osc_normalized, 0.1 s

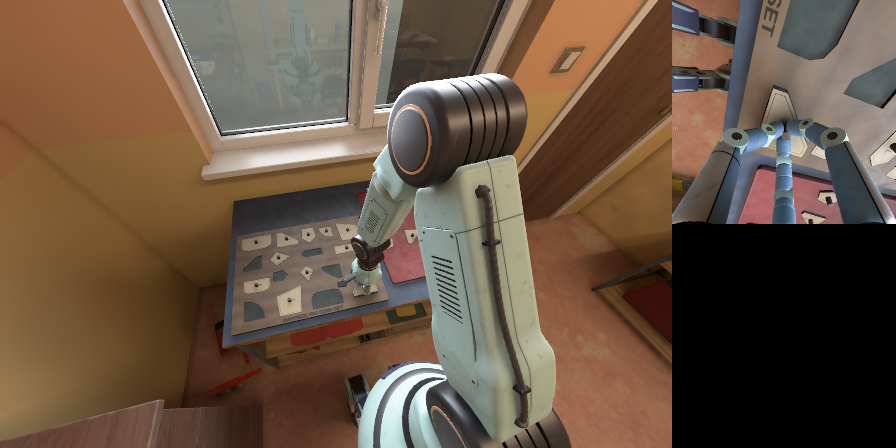R 327 31 39, -1 -4 -100, 98 -17 0, 6, tips 0 -9 146, 10 6 146, -11 6 146. Base. Head -13 52. Camera 45 193 754, 61 -14 -78, -22 -98 0

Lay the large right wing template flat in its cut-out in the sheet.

[-0.003, 0.001, -0.016, 0.000, 0.000, 0.000, 1.00, 0.000, 0.000, 0.000, 0.000, 0.000, 0.000, 0.000, 0.000, 0.000, 0.000, 0.000, 0.000, 0.000, 0.000]
